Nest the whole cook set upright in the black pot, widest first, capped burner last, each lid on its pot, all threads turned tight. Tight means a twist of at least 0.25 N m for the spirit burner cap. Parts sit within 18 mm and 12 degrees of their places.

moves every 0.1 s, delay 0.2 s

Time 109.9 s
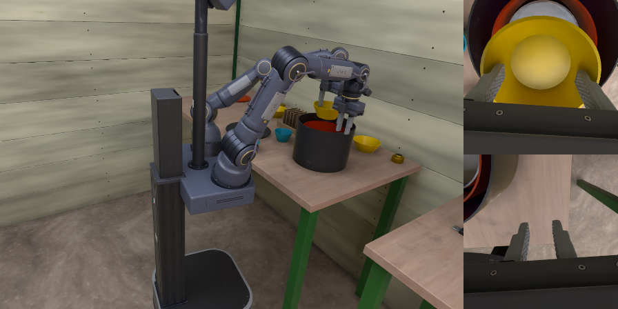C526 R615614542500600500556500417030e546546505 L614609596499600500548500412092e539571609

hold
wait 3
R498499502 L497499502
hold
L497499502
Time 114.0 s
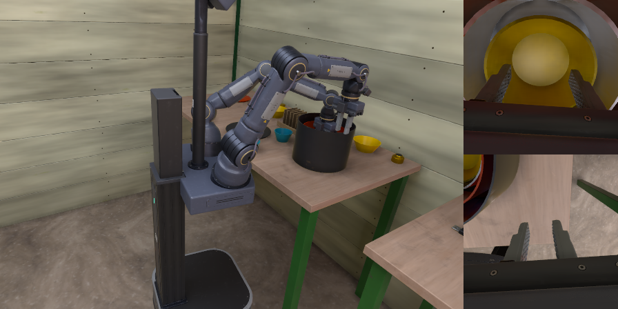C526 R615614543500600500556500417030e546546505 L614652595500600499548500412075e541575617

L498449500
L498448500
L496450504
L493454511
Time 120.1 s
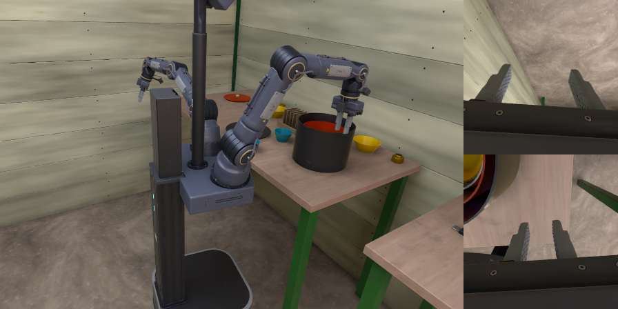C526 R614614543500600500556500417030e546546505 L362652729467594491524500403075e431593673

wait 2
B499501497
B496503491
B493506483
B490509475
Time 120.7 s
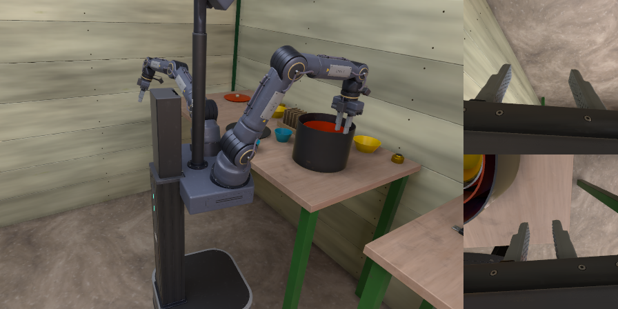C526 R614614543500600500556500417030e546546505 L363652728467594492523500403075e432591673

B487511467
B483514459
B480517453
B478520445
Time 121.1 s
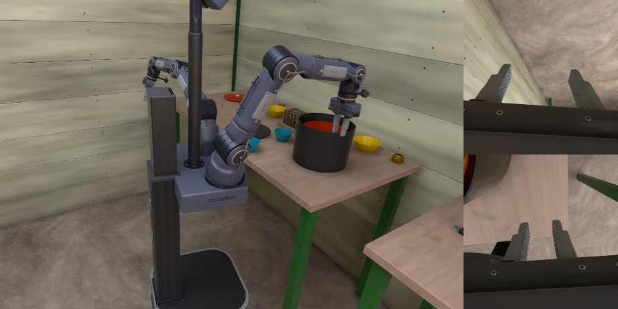C526 R608614535500600500550500413030e538546502 L371652738466594494517500401075e435591677

B476522438
B474523433
B472525429
B470527425
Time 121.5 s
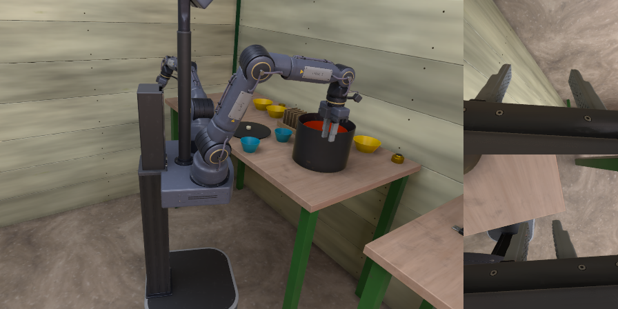C526 R592614519500600500536500407030e518546498 L389652756466594499501500400075e444591686

B468529420
B467531417
B467531416
B467531415
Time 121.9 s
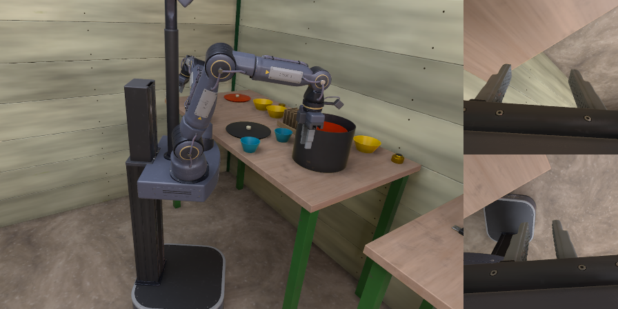C526 R567614501500600500514500401030e489546496 L420652777466594507479500402075e458591697

B467531413
B466532413
B467531417
B468530418
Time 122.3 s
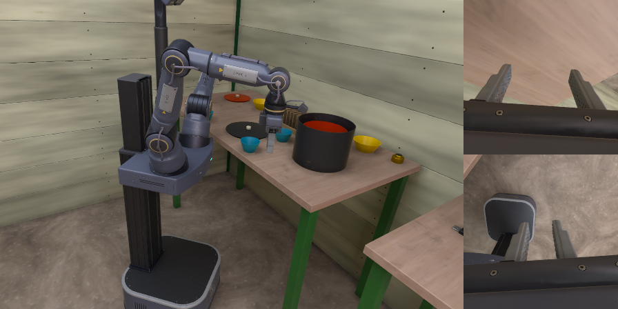C526 R533614488500600500489500401030e457546503 L460652792469594515456500410075e476592705

B469529418
B471527424
B471526428
B473524434
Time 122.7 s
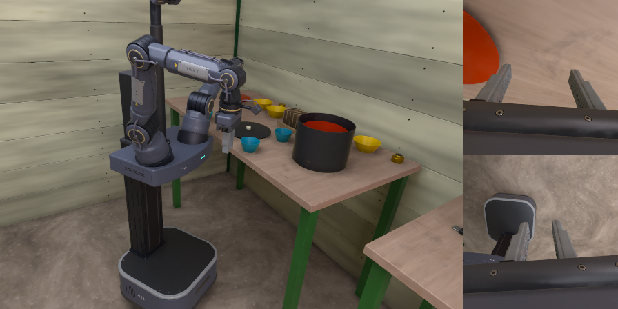C526 R499613484500600500466500406030e428546517 L500652797473594522436499424075e496592708

B476522439
B478520443
B480517451
B483515458
